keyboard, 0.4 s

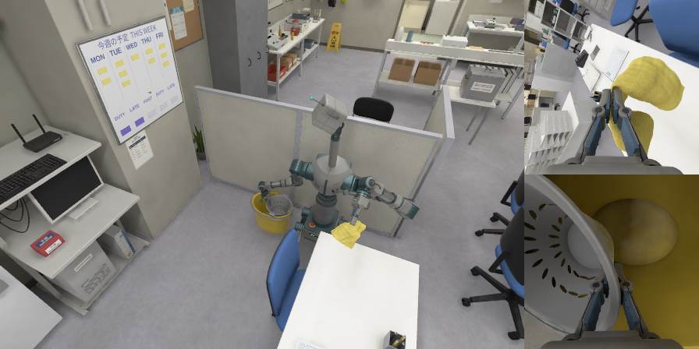R 53 1861 1709, 31 94 -14, -85 34 41, 6. L 436 1068 858, -42 50 -76, -22 75 62, 2. Base. Camera 2197, -1 66 75, 100 1 0

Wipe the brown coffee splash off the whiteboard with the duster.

R> a1 f1 x5 L> a2 w1 x2 B 2 -121 0.0
